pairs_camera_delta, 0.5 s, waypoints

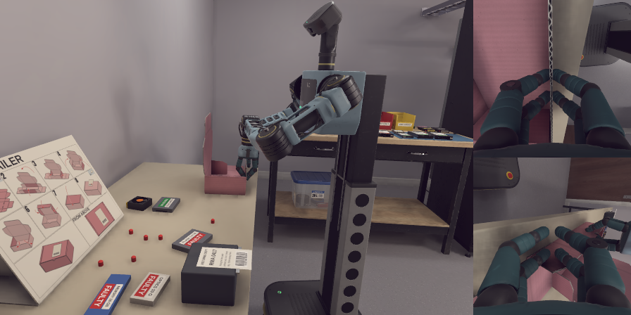R 78 31 1538, 2 80 -61, 5 -61 -79, 6, tips 18 -11 131, 19 11 131, -19 11 131, -19 -10 131. L 39 76 1344, -7 96 25, 100 8 -2, 0, tips 19 5 130, 19 -7 130, -19 -7 131, -19 6 131. Base. Camera 464, 3 -97 -25

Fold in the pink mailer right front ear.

R: position x=-71 y=+22 z=-43 rotation rx=+0.3 ry=+3.5 rz=+1.1 grip=+1 thumb thumb_x=+0 thumb_y=+0 thumb_z=+0 index index_x=+0 index_y=+0 index_z=+1 middle middle_x=+0 middle_y=+0 middle_z=+0 ring ring_x=+0 ring_y=+0 ring_z=+0 | L: position x=+0 y=+5 z=+2 rotation rx=+0.3 ry=+0.1 rz=-0.2 thumb thumb_x=+0 thumb_y=-19 thumb_z=-10 index index_x=+0 index_y=+32 index_z=-23 middle middle_x=+0 middle_y=+34 middle_z=-24 ring ring_x=+0 ring_y=-32 ring_z=-23 | base forward=+0 left=+0 turn_left=+0.0
